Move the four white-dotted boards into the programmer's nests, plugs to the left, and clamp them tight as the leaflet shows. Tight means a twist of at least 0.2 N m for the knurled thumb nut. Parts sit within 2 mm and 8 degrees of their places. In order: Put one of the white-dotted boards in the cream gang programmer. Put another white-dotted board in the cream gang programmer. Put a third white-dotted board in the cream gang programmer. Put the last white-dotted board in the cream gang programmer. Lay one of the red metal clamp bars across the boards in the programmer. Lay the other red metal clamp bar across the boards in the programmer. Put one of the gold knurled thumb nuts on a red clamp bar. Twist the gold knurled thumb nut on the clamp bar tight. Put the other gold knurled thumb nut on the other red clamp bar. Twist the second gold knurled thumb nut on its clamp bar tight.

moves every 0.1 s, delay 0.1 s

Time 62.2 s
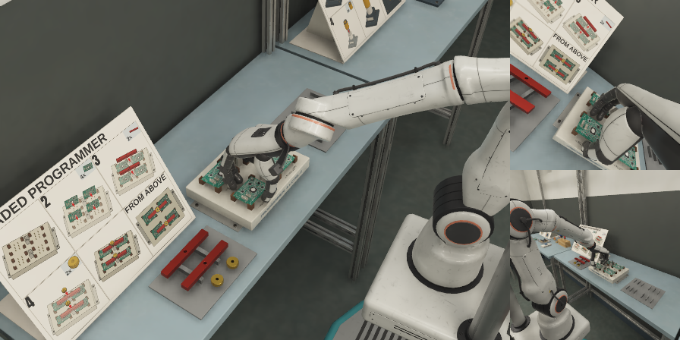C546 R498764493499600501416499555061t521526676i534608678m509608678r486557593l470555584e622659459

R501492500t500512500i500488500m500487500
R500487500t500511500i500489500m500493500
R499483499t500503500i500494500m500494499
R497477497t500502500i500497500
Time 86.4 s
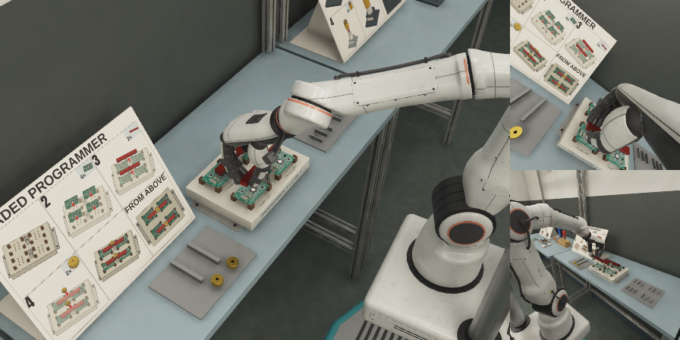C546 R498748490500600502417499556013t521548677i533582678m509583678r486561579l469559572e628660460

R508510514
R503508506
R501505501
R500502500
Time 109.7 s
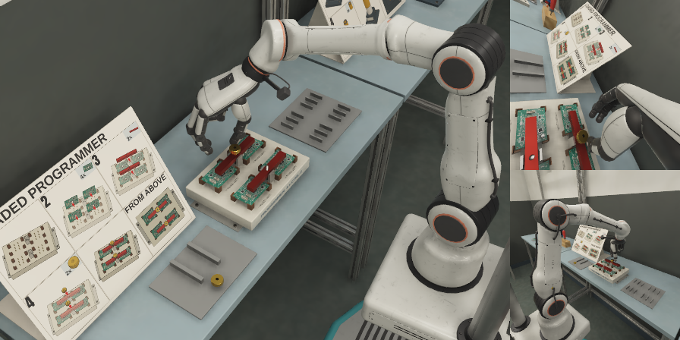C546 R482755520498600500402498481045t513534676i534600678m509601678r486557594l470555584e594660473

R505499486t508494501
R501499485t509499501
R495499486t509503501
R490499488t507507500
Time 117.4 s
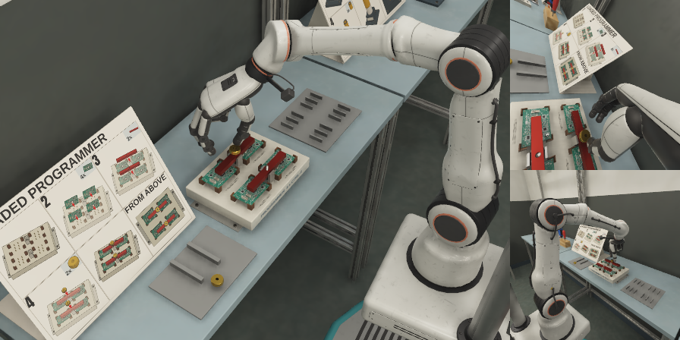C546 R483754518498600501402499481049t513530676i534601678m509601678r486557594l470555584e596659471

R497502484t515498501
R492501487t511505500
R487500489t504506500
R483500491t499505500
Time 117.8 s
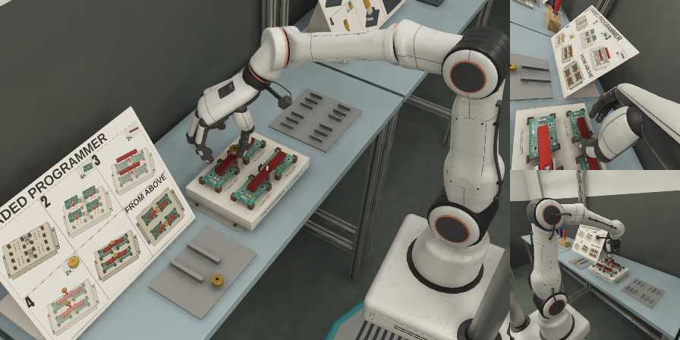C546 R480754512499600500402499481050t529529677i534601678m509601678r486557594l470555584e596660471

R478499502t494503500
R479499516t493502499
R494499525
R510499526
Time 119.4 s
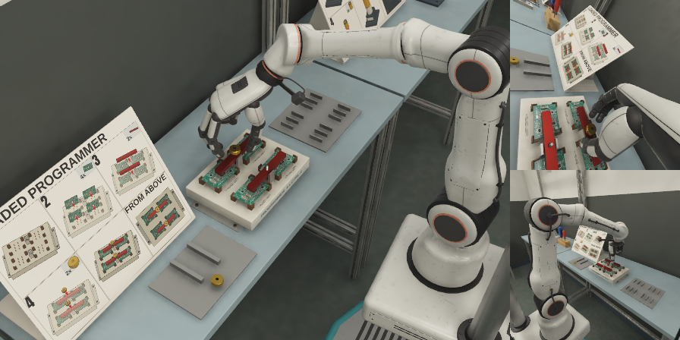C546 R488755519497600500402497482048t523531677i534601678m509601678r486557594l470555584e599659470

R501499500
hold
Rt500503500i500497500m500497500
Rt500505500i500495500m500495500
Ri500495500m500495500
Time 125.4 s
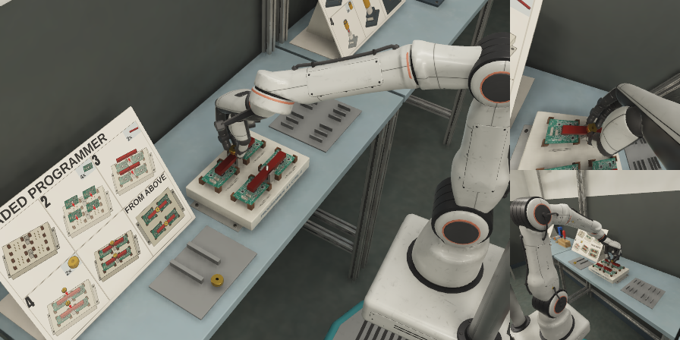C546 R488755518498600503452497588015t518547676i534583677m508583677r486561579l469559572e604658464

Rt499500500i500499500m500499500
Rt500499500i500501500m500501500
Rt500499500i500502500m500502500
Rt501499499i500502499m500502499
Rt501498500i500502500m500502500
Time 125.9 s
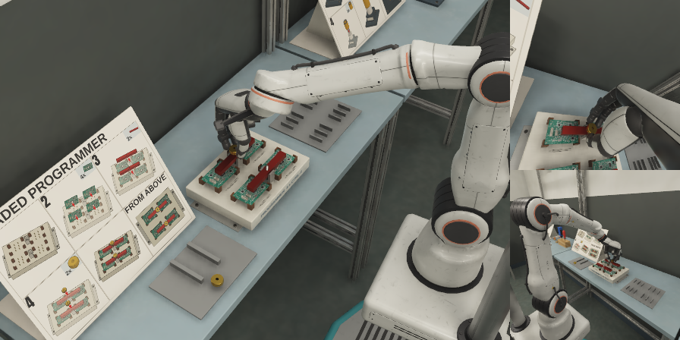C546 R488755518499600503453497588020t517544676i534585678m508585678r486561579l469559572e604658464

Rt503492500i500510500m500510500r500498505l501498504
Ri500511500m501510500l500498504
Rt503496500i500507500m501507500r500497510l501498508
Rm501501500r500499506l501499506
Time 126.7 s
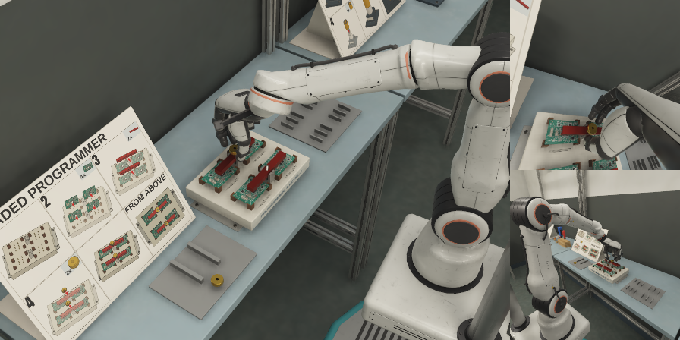C546 R488755518499600503453497588036t521537677i534595678m509595678r486558591l469556582e604658464

Rr500499502
R501498500t500497500i500504501m500504501
R501495500
R500489500i500503500m500503500
R500484499
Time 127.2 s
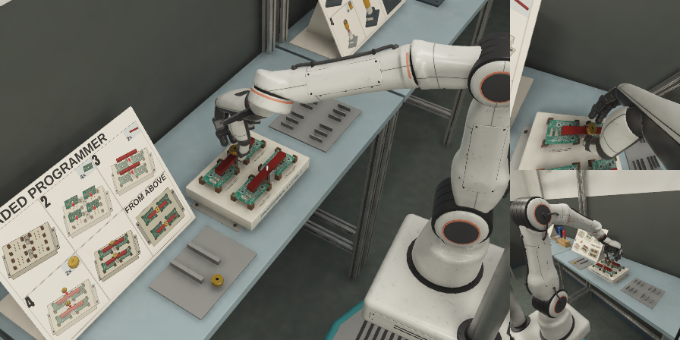C546 R488754518499600502453497588042t521535677i534599678m509598678r486557593l470555584e604658464

R500481493500503500500
R500480483500506500500
R498485472500511500500
R496494461499516499500
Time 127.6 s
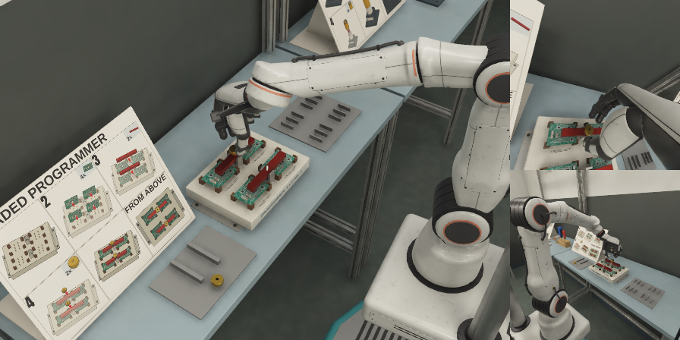C546 R488745513498600503459497591043t521535677i534599678m509599678r486557594l470555584e606658463

R495503454499520499500
R496508452499522499500
R496510453499523499500
R495511453498524499500
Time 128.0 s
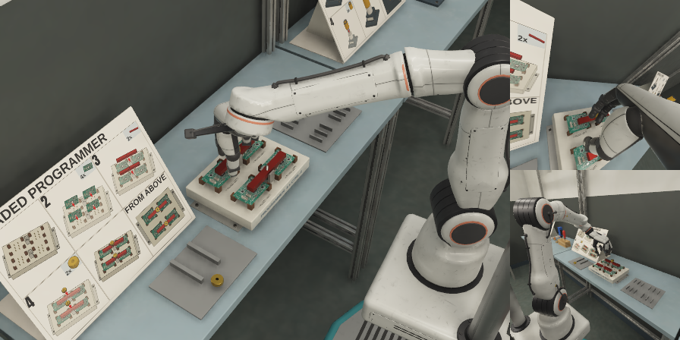C546 R486746494498600503490497599043t521535677i534599678m509599678r486557594l470555584e594659462

R496511455498524498500
R496511456498524498500
R496511456498523499500
R496511456498523499500
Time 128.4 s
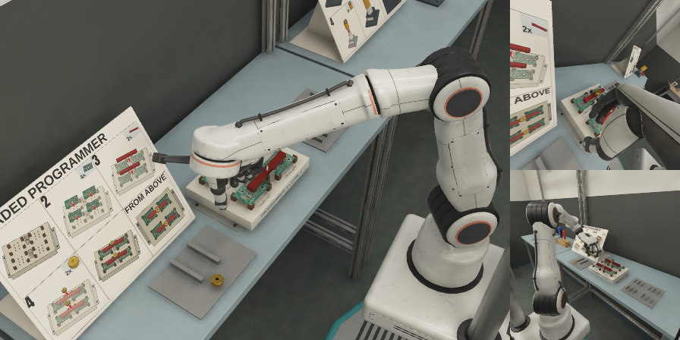C546 R484751473500600503527497596043t521535677i534599678m509599678r486557594l470555584e577664456

R497511455498523499500
R496511454498523499500
R496511454498522500500
R497513453498521500500
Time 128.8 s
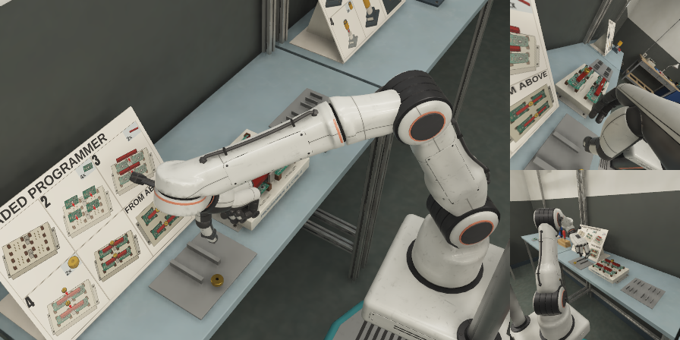C546 R482755453500600502559498581043t521535677i534599678m509599678r486557594l470555584e562672449

R498513461498516500500
R498513472499511500500
R499511483499506500500
R500509493498503500500
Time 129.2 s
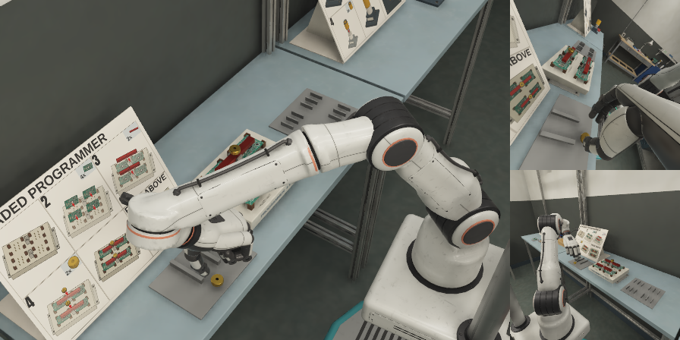C546 R481761438501600503575498566043t521535677i534599678m509599678r486557594l470555584e555679444

R501505499
hold
hold
hold
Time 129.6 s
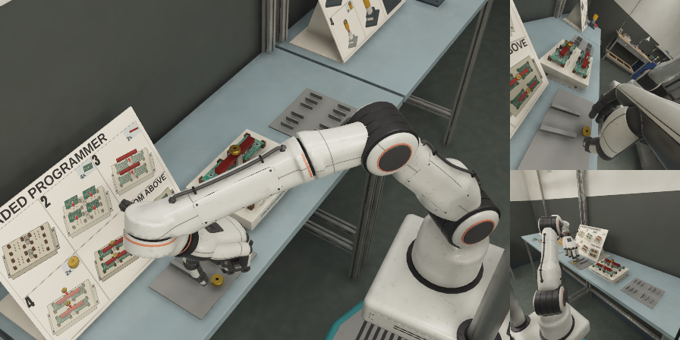C546 R481763437501600501576499565043t521535677i534599678m509599678r486557594l470555584e554679444

hold
hold
R502503500
R503508500500499499500
R503511500
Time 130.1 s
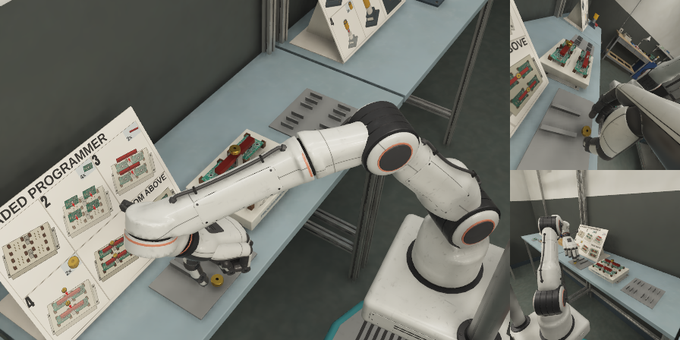C546 R481765437501600501576498565043t521535677i534599678m509599678r486557594l470555584e554679444

R502511501500500500500
R501510501
R501508501
R501505500
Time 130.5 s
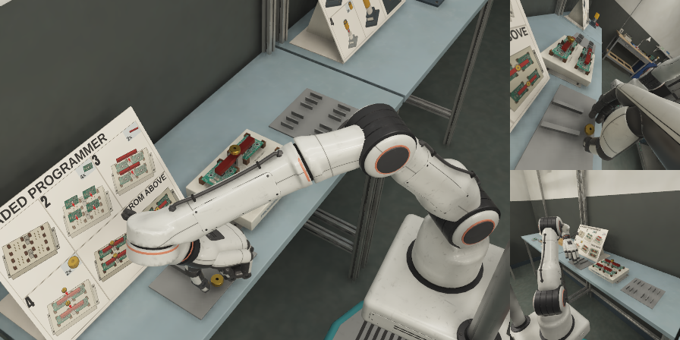C546 R481770437502600501576498565043t521535677i534599678m509599678r486557594l470555584e553680444

R501503500
hold
hold
hold
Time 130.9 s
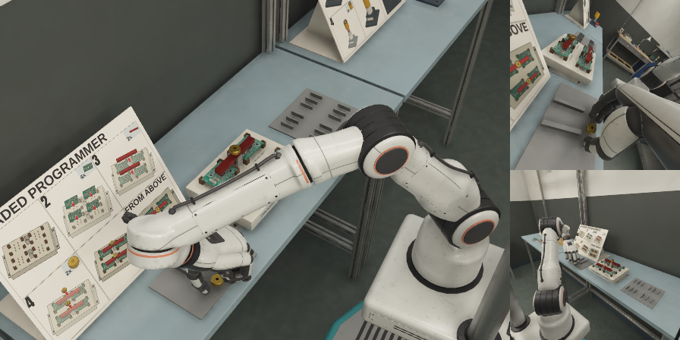C546 R481771437501600501576498565043t521535677i534599678m509599678r486557594l470555584e553680443

Rt501507500i500495500m500495500
hold
Rm500495500
Rt500505500i500495500m500495500
Rt500504500m500495500
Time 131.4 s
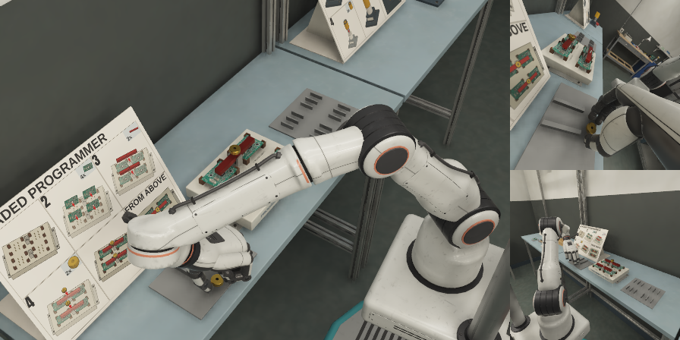C546 R481771437501600501576498565030t522542677i534593678m509592678r486557594l470555584e553680443

Rt500504500i500495500m500495500
Rt500505500i500495500m500495500
Rt499505500i500495500m500495500
Rt499500500i499500500m500495500
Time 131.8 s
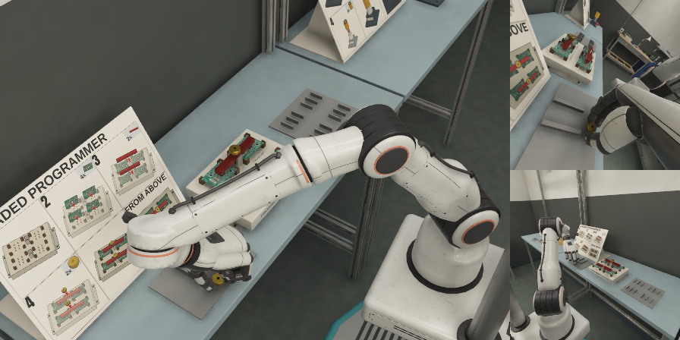C546 R481771437501600501576498565020t522546677i534588678m509586678r486557594l470555584e553680443

Rt500503499i499498500m500499500
Rt501508498i499497499m500498499r500500498l500500499
Rt501510497i500496499m500498498r500500496l501500496
Rr500500496l501501496
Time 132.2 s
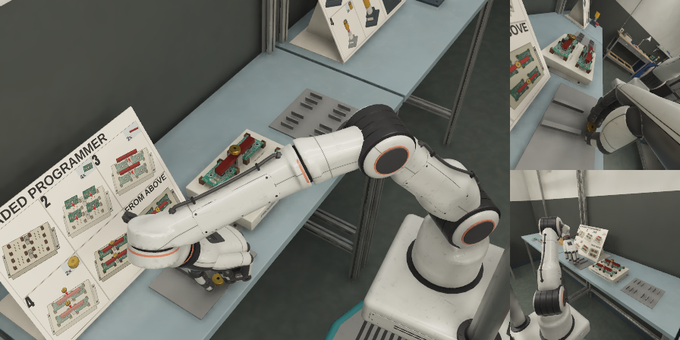C546 R481771437501600501576498565019t521547677i534588678m509586678r486557592l470555583e553680443

Ri499495499m499496499r500500496l501501496
Rt501508498m499495498r500500496l501501496
Rr500500496
Rm500496498r500501496l500501497
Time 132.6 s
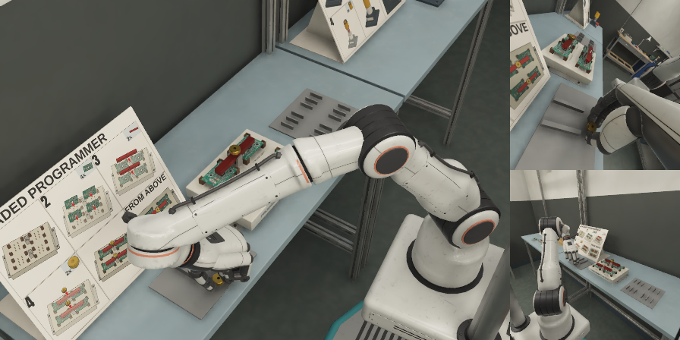C546 R481771437501600501576498565018t521547677i534588679m509585678r486557586l470557578e553680443

R501497501t501509498r500501496l500501497
R501494501i499494498r499501496l500501497
R502489502500499500500t501510498r499501497l500501497
R503485504500497500500r499501498
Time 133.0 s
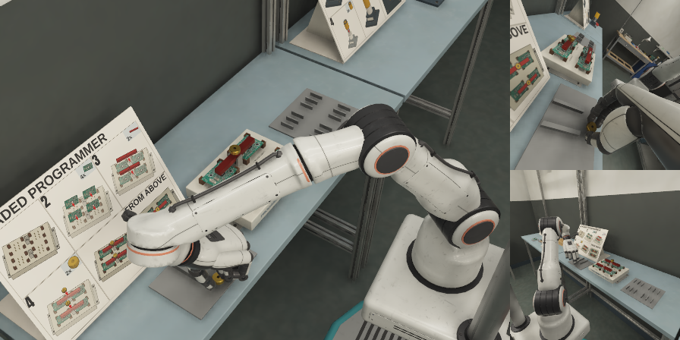C546 R481769437502600501575498566018t521547677i534587678m509585678r486558582l470558574e554679444

R505483510500492501500r500502498l500501498
R508484518500485501500t502511497m500496499
R511486524500479500500t502512497r500502499
R512488528501474500500m500495498
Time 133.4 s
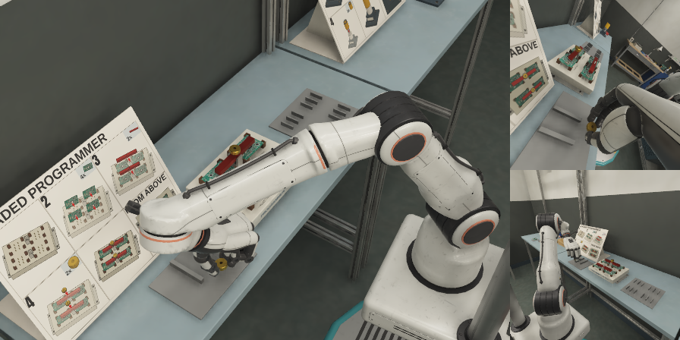C546 R484762444501600500559499581018t521547677i534587678m509586678r486560580l469559572e563672447

R512490529501471500500
R513491528501470500500
R512492528501470500500
R511492527501471501500
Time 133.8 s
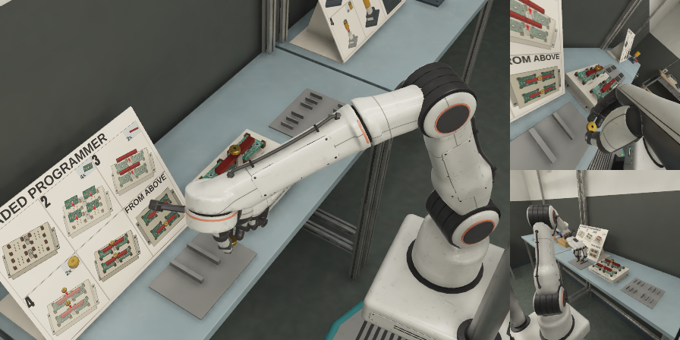C546 R489759457501600500517500598018t521547677i534587678m509585678r486560580l469559572e581663454

R511492526501471501500
R512492525501470501500
R511493525501470501500
R511493525501470501500
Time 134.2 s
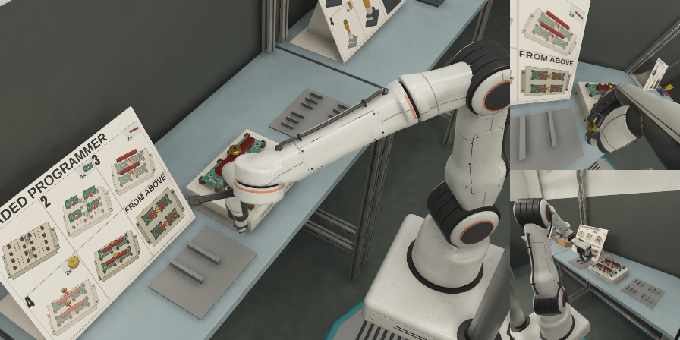C546 R493756468500600500472500596018t521547677i534587678m509585678r486560580l469559572e602659461

R511493525501470501500
R511492525501470502500
R510493524500472502500
R510494523500474501500
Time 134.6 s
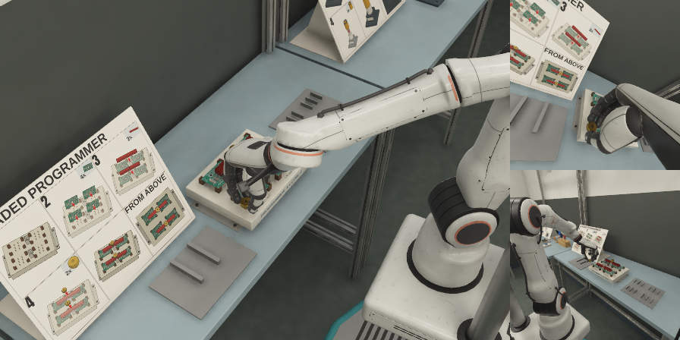C546 R497754478500600500433500574018t521547677i534587678m509585678r486560580l469559572e622659463

R508494520501477501500
R507494518501480501500
R506495515500483501500
R505495513500486502500
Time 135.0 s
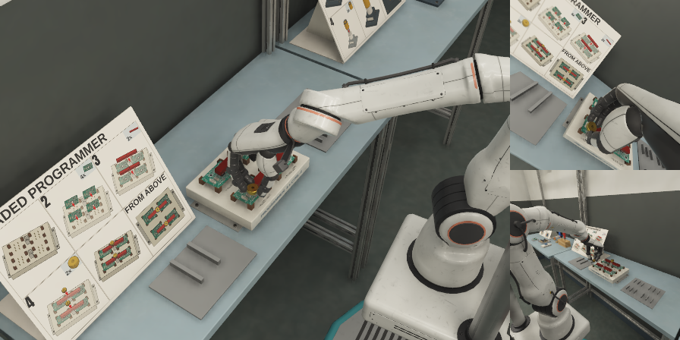C546 R500752486500600500413500549018t521547677i534587678m509585678r486560580l469559572e631661459

R505496513500487501500
R505496512500488501500
R505497512500488501500
R505497512500488500500
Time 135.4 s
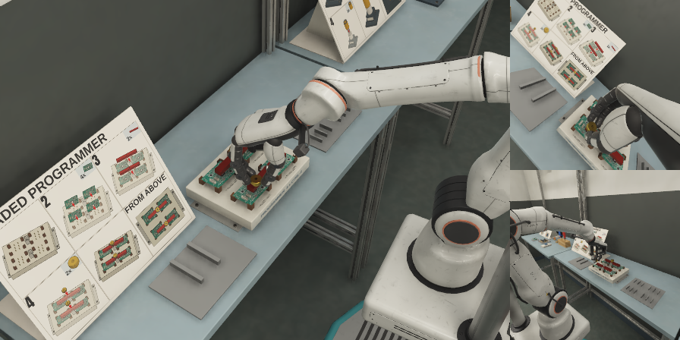C546 R502750491499600500405498531018t521547677i534587678m509585678r486560580l469559572e632662455

R505497512500488500500
R505497512500489500500
R505497513500488500500
R505497514500487500500
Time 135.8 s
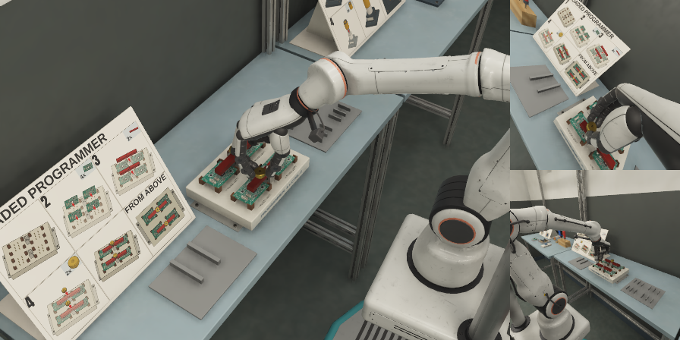C546 R504749496499600500401499513018t521547677i534587678m509585678r486560580l469559572e629661452

R506497515500486500500
R506498517500485500500
R506499517500485500500
R506502517500486500500
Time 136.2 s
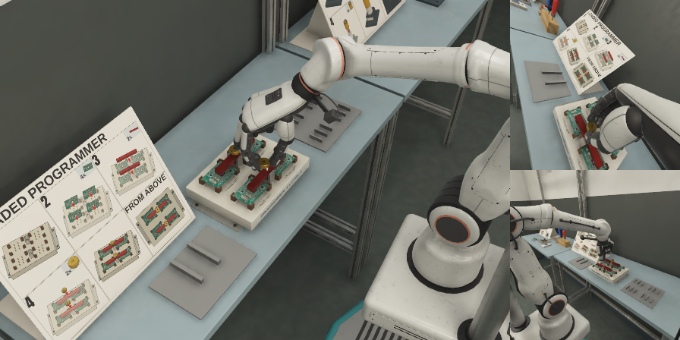C546 R507749503498600500400498491018t521547677i534587678m509585678r486560580l469559572e622660453

R505504513500490500500
R503505507499495500500
R502504502
R501502501500500499500
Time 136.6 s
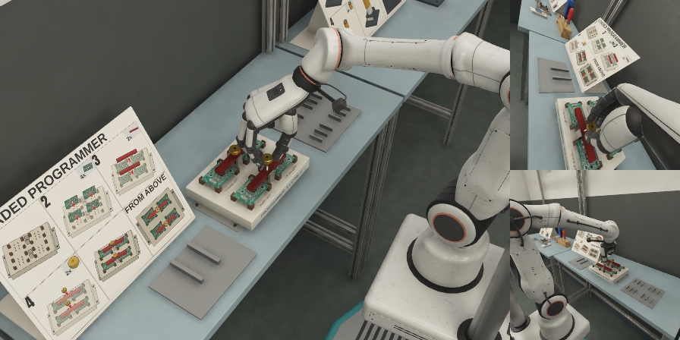C546 R508750507498600499402498481018t521547677i534587678m509585678r486560580l469559572e617659455

hold
hold
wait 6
R500500499
R500502498
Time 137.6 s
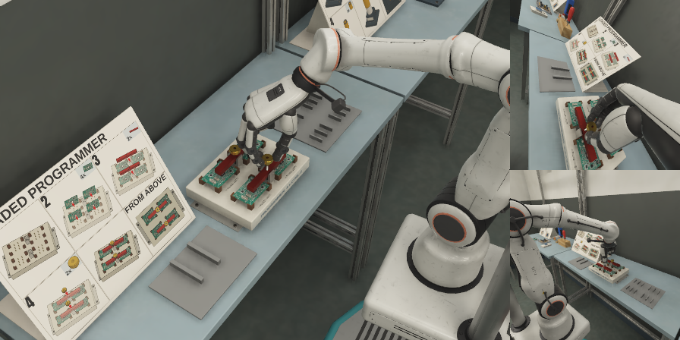C546 R508751507499600499402499481018t521547677i534587678m509585678r486560580l469559572e617659455

R500502498501500500500
R500502499
R501502500
R501502500
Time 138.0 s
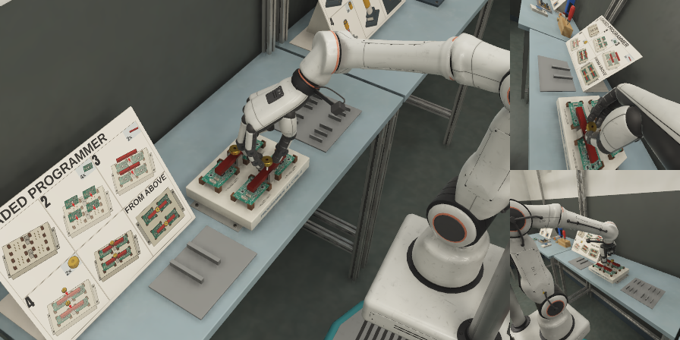C546 R508752506499600500402499481018t521547677i534587678m509585678r486560580l469559572e617659455

R501501500
R500502500
R500502501
R501502501
